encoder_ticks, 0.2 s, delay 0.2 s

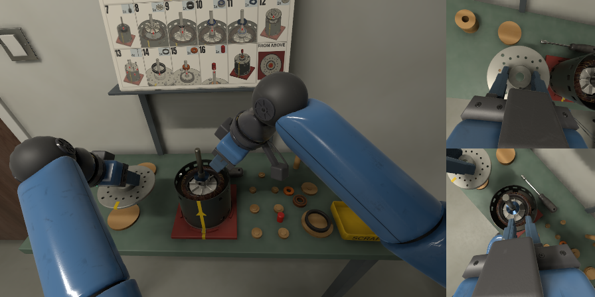R joints -43 10 108 2 -84 -10, 453 145 991, 38 40 -84, 79 -61 6, 22. L joints 35 -4 111 23 -81 -40, 474 392 932, 57 -6 -82, -11 -99 0, 50. Torso joints 754. Base. Camera 105 140 1314, 77 -1 -64, -5 -100 -5
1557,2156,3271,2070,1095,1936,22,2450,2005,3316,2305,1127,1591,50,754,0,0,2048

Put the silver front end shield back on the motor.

1681,2127,3346,2115,948,1744,22,2356,2000,3480,2259,1009,1727,40,754,0,0,2048
